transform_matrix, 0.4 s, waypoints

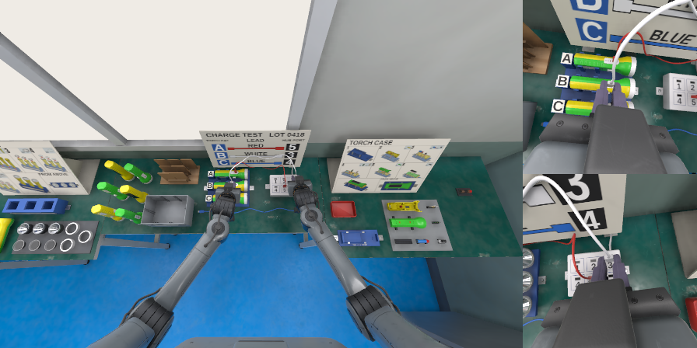R 536 -157 901, 67 1 -74, 7 -100 5, 15. L 498 133 919, 67 1 -75, -4 -100 -5, 11. Base. Head 0 69. Camera 216 0 1787, 36 0 -93, 0 -100 0
right matrix: 0.741 0.065 0.668 0.536 0.081 -0.997 0.008 -0.157 0.666 0.048 -0.744 0.901; gripper: 0.015
left matrix: 0.745 -0.044 0.666 0.498 -0.066 -0.998 0.008 0.133 0.664 -0.050 -0.746 0.919; gripper: 0.011
base: 0.000 0.000 0.000
head: 0.002 1.201

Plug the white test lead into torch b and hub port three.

right matrix: 0.708 0.010 0.707 0.545 0.005 -1.000 0.010 -0.154 0.707 -0.004 -0.708 0.875; gripper: 0.000
left matrix: 0.707 0.009 0.707 0.506 0.006 -1.000 0.007 0.126 0.707 -0.001 -0.707 0.894; gripper: 0.000
head: 0.005 1.201
